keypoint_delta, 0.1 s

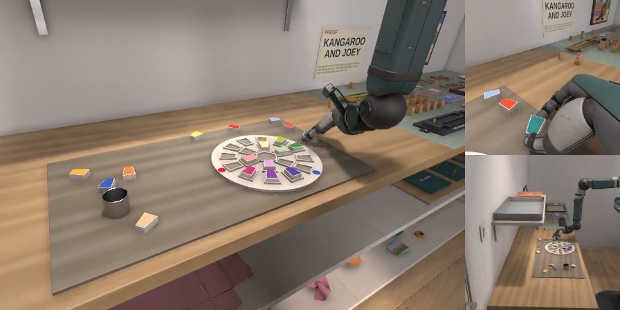R 214 298 672, -57 72 39, 54 -2 84, 14, tips 16 27 125, 15 67 126, 6 44 66. Base. Camera 318, 2 48 88, 100 -4 0

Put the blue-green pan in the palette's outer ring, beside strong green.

R504506494495487516492487507t499500500m500499501 B500500500
